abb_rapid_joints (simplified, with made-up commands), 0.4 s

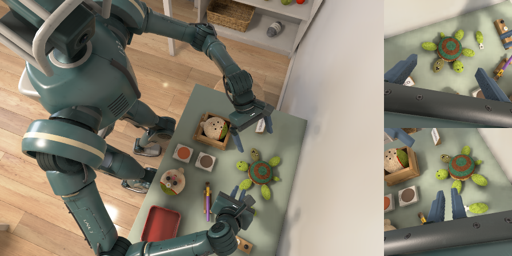R joints 33 45 -23 97 88 -77 133, 508 -205 121, 24 69 -69, 95 -32 1, 13. L joints 57 18 -56 98 -131 75 16, 537 -32 150, 43 -47 -77, -73 -68 1, 110. Torso joints 356. Base. Camera 385 -347 946, -7 37 -93, 99 17 0
T_ROB_R: MoveAbsJ [33.0,45.1,-23.0,97.1,87.8,-77.2,133.5], v10, fine, tool0;
T_ROB_R: g_MoveTo 13.4;
T_ROB_L: MoveAbsJ [57.5,17.9,-55.7,97.6,-130.6,75.5,15.7], v10, fine, tool0;
T_ROB_L: g_MoveTo 110.0;
Set_torso [355.5];
Set_base [0.0,0.0,0.0];

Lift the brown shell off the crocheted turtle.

T_ROB_R: MoveAbsJ [35.5,41.7,-26.0,92.4,85.1,-77.3,131.7], v80, fine, tool0;
T_ROB_L: MoveAbsJ [59.4,7.4,-59.5,82.7,-136.0,71.2,16.8], v200, fine, tool0;
Set_base [-0.1,0.1,0.0];
